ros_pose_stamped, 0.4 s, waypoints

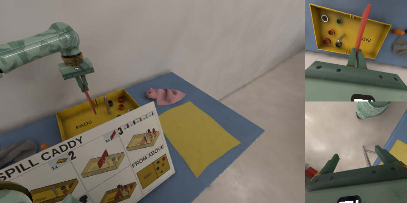R 306 -300 231, 0 0 -100, 0 100 0, 110. L 440 512 215, -1 1 -100, -86 51 1, 5. Base. Head 26 41. Camera 130 37 566, 68 33 -66, 43 -90 0
right_pose: {position: {x: 0.3056, y: -0.2996, z: 0.2313}, orientation: {x: 0.000, y: -1.000, z: 0.000, w: 0.000}}
right_gripper: {position: 0.1100}
left_pose: {position: {x: 0.4402, y: 0.5121, z: 0.2146}, orientation: {x: -0.497, y: 0.868, z: 0.008, w: 0.001}}
left_gripper: {position: 0.0052}
base: {forward: 0.0000, left: 0.0000, turn_left: 0.000}
head: {pan: 0.449, tilt: 0.720}

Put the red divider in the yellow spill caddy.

right_pose: {position: {x: 0.3058, y: -0.2999, z: 0.2311}, orientation: {x: 0.000, y: -1.000, z: 0.000, w: 0.000}}
left_pose: {position: {x: 0.4780, y: 0.5037, z: 0.1587}, orientation: {x: -0.505, y: 0.863, z: 0.000, w: -0.011}}
left_gripper: {position: 0.0000}
head: {pan: 0.448, tilt: 0.720}
